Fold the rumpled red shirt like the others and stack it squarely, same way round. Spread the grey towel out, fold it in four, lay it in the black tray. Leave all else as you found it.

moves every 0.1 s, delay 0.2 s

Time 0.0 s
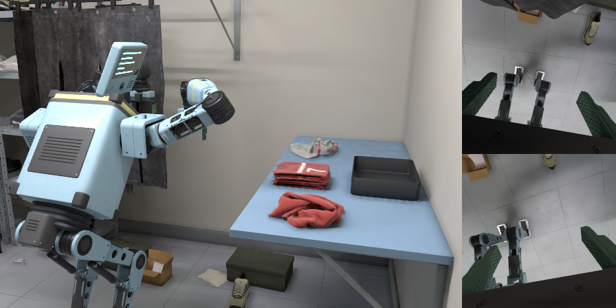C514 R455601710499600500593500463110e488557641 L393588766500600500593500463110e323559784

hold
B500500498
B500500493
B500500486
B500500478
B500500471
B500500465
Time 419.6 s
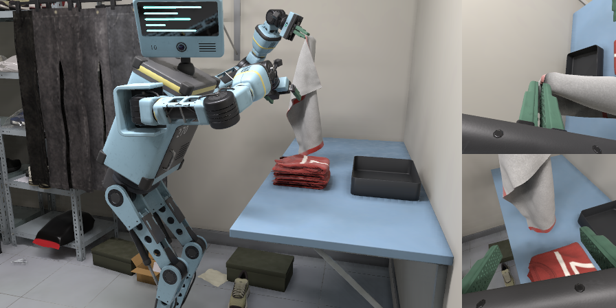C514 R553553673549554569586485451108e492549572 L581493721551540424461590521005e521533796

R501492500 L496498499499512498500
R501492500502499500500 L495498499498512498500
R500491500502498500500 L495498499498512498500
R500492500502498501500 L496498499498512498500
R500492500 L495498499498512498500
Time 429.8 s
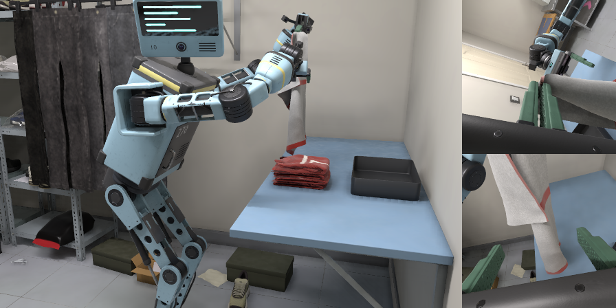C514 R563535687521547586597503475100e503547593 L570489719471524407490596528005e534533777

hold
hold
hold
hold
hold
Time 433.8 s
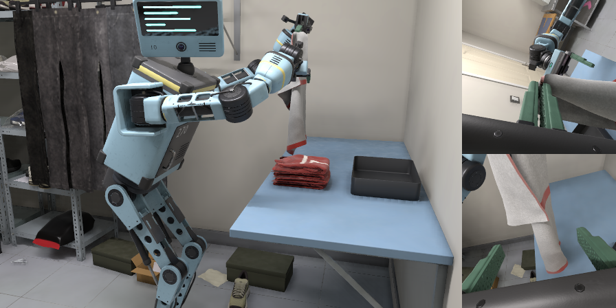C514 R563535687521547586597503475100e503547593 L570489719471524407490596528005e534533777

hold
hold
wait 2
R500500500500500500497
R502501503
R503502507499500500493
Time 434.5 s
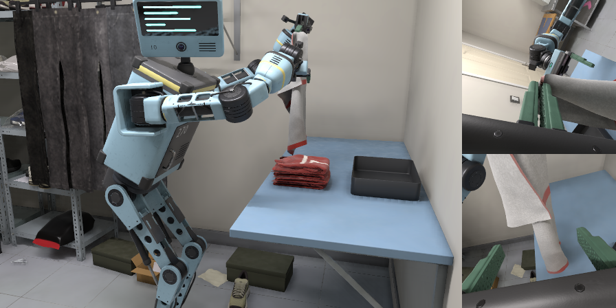C514 R563535687521547586597503475097e503547593 L570489719471524407490596528005e534533777

R505503511
R506503514500500500493
R506503514
R506503514500500500493
R507503515
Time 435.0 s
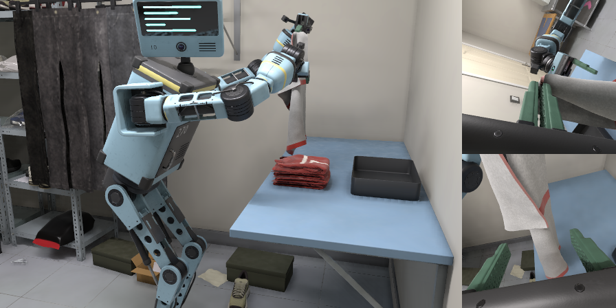C514 R566536693520547586597503476083e505547599 L570489719471524407490596528005e534533777

R506504515500500500493
R506504515e502497513
R506503514500500500497e503495515
R505502512e502497513
R504502508
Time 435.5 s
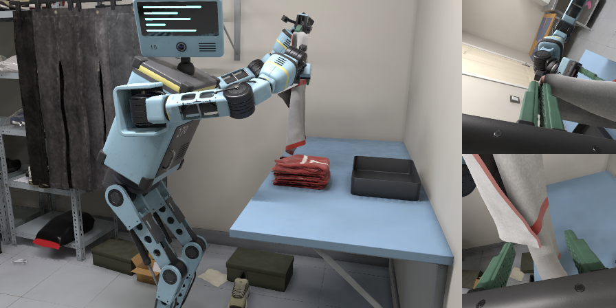C514 R569538700520547586597503476065e506546606 L570489719471524407490596528005e534533777

hold
hold
R500500500
hold
hold
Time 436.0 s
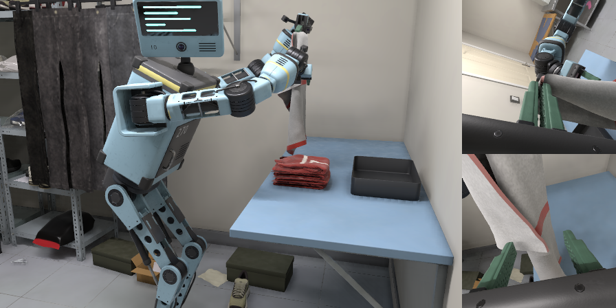C514 R571539703520547586597503476066e507545610 L570489719471524407490596528005e534533777

R500500500500500500487
hold
hold
hold
R500500500500500500487
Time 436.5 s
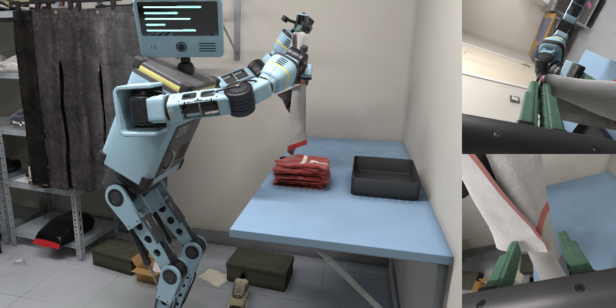C514 R571539703520547586597503476053e507545610 L570489719471524407490596528005e534533777

hold
hold
hold
R499500500500500500487
hold
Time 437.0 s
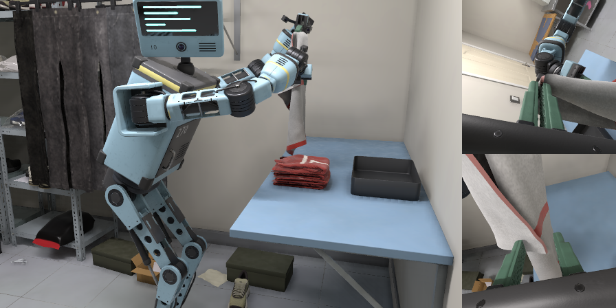C514 R571539703520547586597503476040e507545610 L570489719471524407490596528005e534533777

R500500500
hold
hold
hold
hold
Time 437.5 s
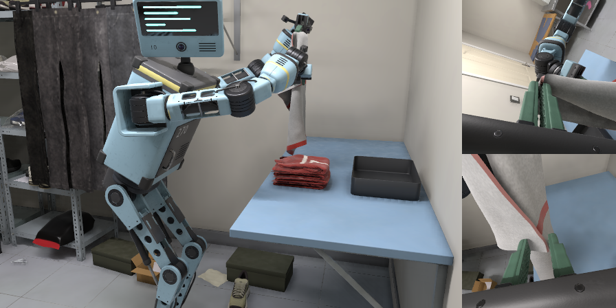C514 R570539703520547586597503476027e507545610 L570489719471524407490596528005e534533777

hold
hold
hold
hold
hold
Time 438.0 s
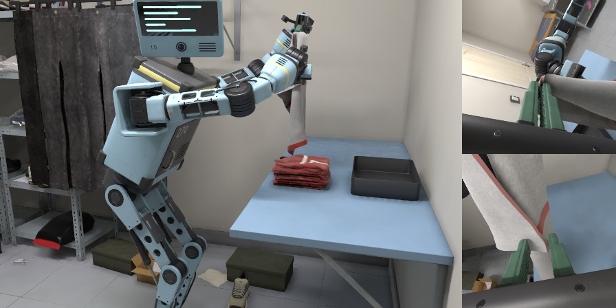C514 R570539703520547586597503476027e507545610 L570489719471524407490596528005e534533777

hold
hold
hold
hold
hold
hold
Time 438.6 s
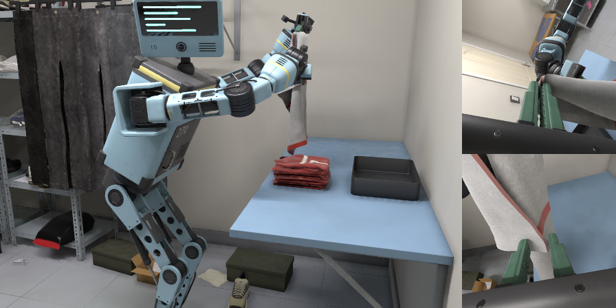C514 R570539703520547586597503476027e507545610 L570489719471524407490596528005e534533777

hold
hold
hold
hold
hold
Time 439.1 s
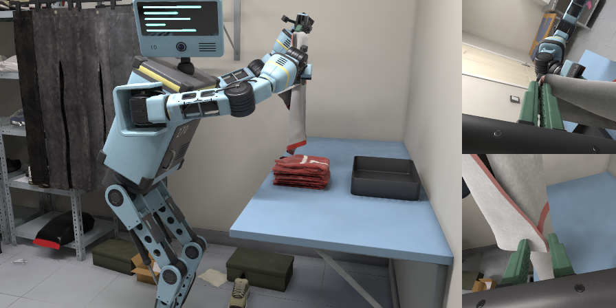C514 R570539703520547586597503476027e507545610 L570489719471524407490596528005e534533777

hold
hold
hold
hold
hold
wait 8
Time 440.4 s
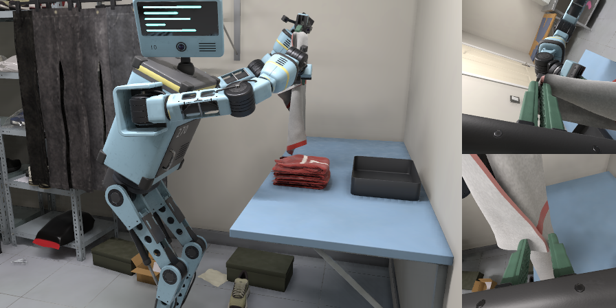C514 R570539703520547586597503476027e507545610 L570489719471524407490596528005e534533777

hold
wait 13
R500500500500500500490
R500500500500500500490
R500500500500500500490
hold
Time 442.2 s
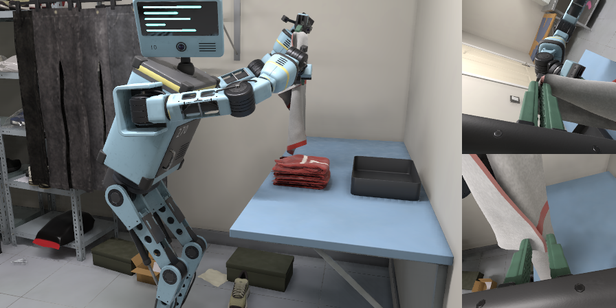C514 R570539703520547586597503476017e507545610 L570489719471524407490596528005e534533777

hold
hold
R500500500500500500494
R500500500500500500494
hold
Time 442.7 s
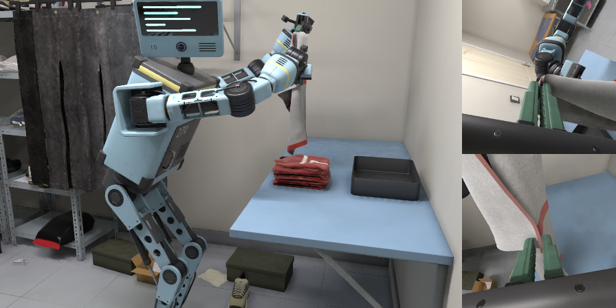C514 R570539703520547586597503476004e507545610 L570489719471524407490596528005e534533777

hold
hold
hold
hold
hold
